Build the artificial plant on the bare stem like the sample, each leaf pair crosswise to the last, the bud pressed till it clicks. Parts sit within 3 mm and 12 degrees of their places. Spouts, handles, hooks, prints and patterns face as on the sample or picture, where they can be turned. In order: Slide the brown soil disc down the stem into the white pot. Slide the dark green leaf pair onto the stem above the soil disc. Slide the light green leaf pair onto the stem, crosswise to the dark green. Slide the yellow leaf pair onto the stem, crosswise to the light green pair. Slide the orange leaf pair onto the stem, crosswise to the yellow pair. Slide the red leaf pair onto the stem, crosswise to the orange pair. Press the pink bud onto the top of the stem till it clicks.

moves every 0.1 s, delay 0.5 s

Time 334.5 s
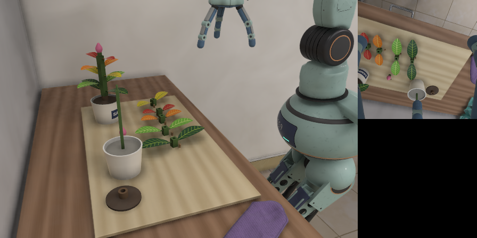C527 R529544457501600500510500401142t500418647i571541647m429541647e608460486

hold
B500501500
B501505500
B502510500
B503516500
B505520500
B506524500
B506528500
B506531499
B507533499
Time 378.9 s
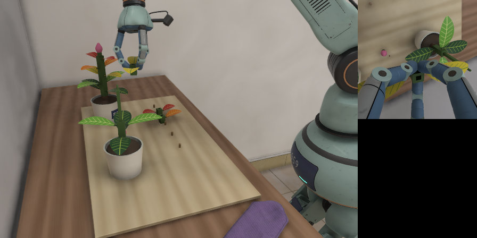C527 R468556436505593465456471415012t500492647i507504647m478513647e548484438

R494496480
R497498491
hold
hold
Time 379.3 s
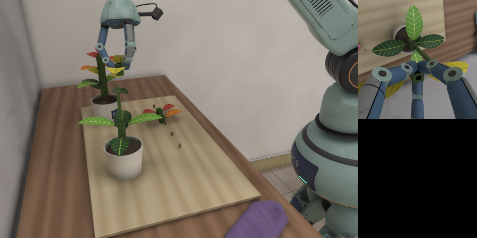C527 R463551418506593465457471415012t500492647i507504647m478513647e546485433

hold
hold
R505505498502499502500
R509510496503498503500
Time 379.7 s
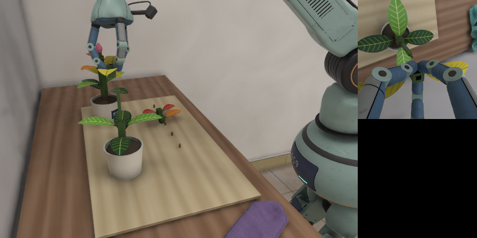C527 R461549411506593464458470415012t500492647i507504647m478513647e544487429

R509511496503498503500
R505511498
R501511499
R499510500
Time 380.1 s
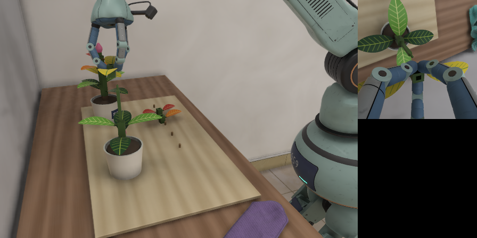C527 R461550411506594465458470414012t500492647i507504647m478513647e545486429

R500508500
R500507500
R500510500
R500515500
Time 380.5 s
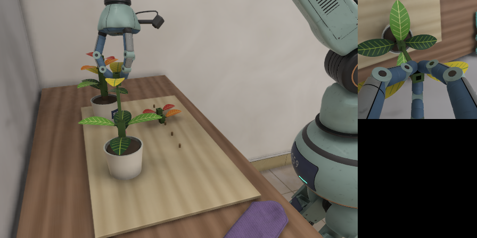C527 R464555410504595468461472413012t500492647i507504647m478513647e548483428

R500524500
R500532500
R501534500
R501532501
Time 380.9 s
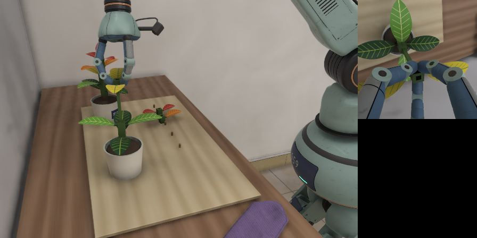C527 R464558410504595468461472413012t500492647i507504647m478513647e547483428

R500524501
R500515500
R501507500
hold
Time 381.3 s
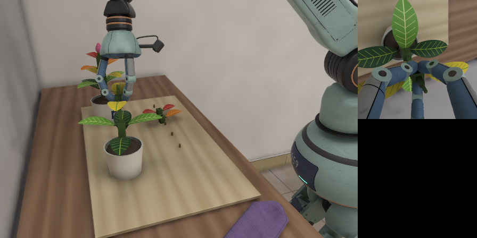C527 R464570409504595468461472413012t500492647i507504647m478513647e546485428

hold
hold
Rt500498500i500499500m496502500
Rt500497499i500498500m497502499
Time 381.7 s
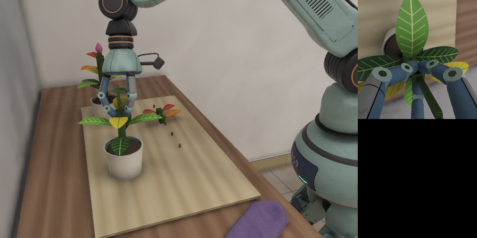C527 R464578410503595468461471413012t500493647i507505647m478514647e543488428

hold
Ri499499500m496502500
Rt500501501i499500500m495503501
Rt500502501m494502501
Rm495502500
hold
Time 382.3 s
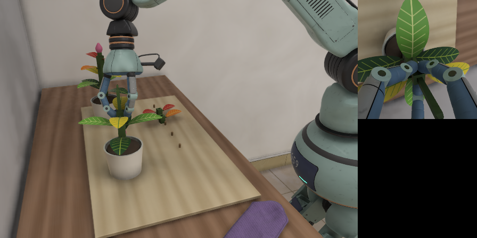C527 R464579410503595468461471413015t500491647i507504647m475515647e543488428

hold
R501493506
R502485513
R503478524500502501500
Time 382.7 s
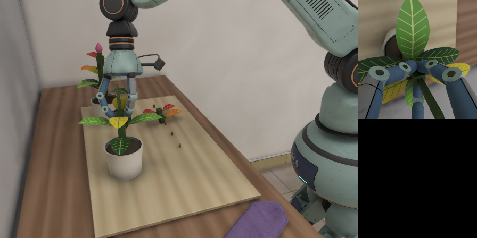C527 R464579410504595468461472413018t500491647i507504647m471518647e543488428

R505476534500506500500
R510483539500511500500
R515494541500516500500
R518501539500519500500
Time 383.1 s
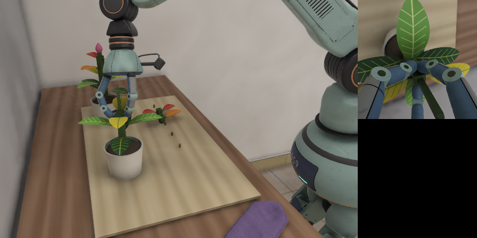C527 R464578411504595468461472413020t500491647i507504647m468519647e543487428

R518505536500519500500
R516510534500518500500
R515514534501518500500
R514517533501519500500
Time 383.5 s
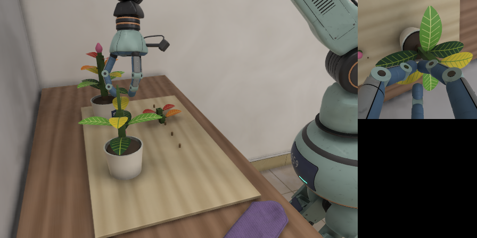C527 R467569424500594467453471417020t500491647i507504647m468519647e549483433

R513519532500519501500
R512522532500519501500
R512523532500518500500
R511525531500518500500
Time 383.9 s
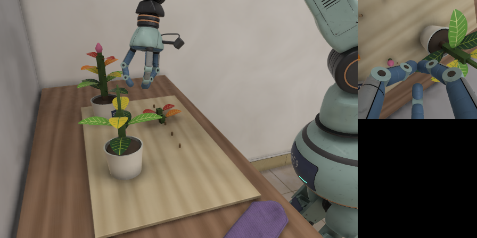C527 R474571440491594468432471433020t500491647i507504647m468519647e556477438

R511526531500519500500
R511526531501519500500
R511527530501519500500
R510525528500517500500
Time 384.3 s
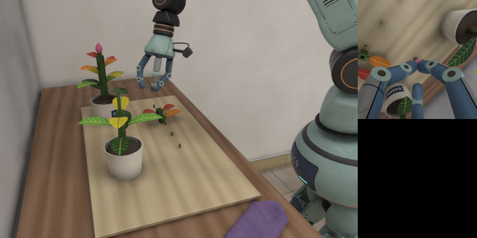C527 R480581456480594473414470458020t500491647i507504647m468519647e560476444

R508522525500515501500
R506517519501512501500
R504511512501508500500
R503506506500504500500
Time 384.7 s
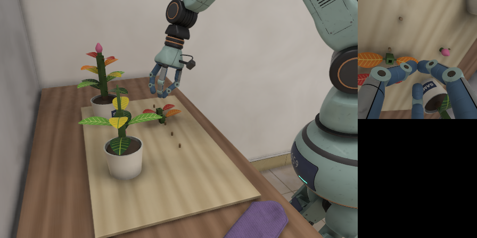C527 R484591469474594478407470481020t500491647i507504647m468519647e559477448

hold
hold
hold
R497507495
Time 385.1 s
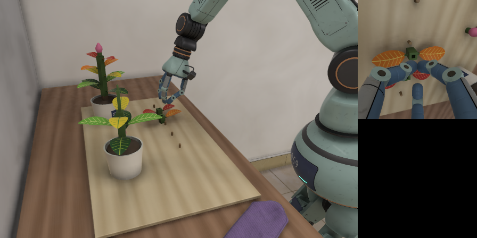C527 R487601480469594486405469504020t500491647i507504647m468519647e557480453

R495516490
R493524488
R493526489
R494523493
